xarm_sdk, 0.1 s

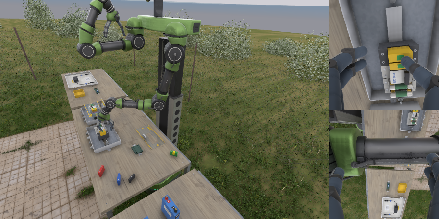R 240 -242 1631, 0 0 -100, 100 0 0, 126, tips 0 -75 146, 12 74 147, -12 74 147. L 491 -66 984, 0 2 -100, 94 -35 -1, 54, tips 0 36 145, 12 -34 147, -12 -35 146. Base. Camera 814 943 1800, -58 -62 -54, -75 66 4
right.set_servo_cartesian([240.1, -241.5, 1631.4, -179.9, 0.0, 90.0])
right.set_gripper_position(850)
right.move_thumb(0.0, -74.8, 145.6)
right.move_index(11.5, 73.6, 146.7)
right.move_middle(-11.5, 73.6, 146.7)
left.set_servo_cartesian([490.5, -66.0, 983.8, -179.6, -1.0, 69.6])
left.set_gripper_position(362)
left.move_thumb(0.0, 36.0, 145.4)
left.move_index(11.5, -34.2, 146.6)
left.move_middle(-11.5, -35.4, 146.4)
base.move(0.0, 0.0, 0.0)

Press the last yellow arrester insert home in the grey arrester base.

right.set_servo_cartesian([239.9, -240.8, 1631.6, -179.9, 0.0, 90.0])
left.set_servo_cartesian([484.8, -64.6, 983.6, -179.9, -0.1, 69.7])
left.set_gripper_position(361)
left.move_thumb(0.0, 36.5, 145.4)
left.move_index(11.5, -34.5, 146.5)
left.move_middle(-11.5, -35.2, 146.5)
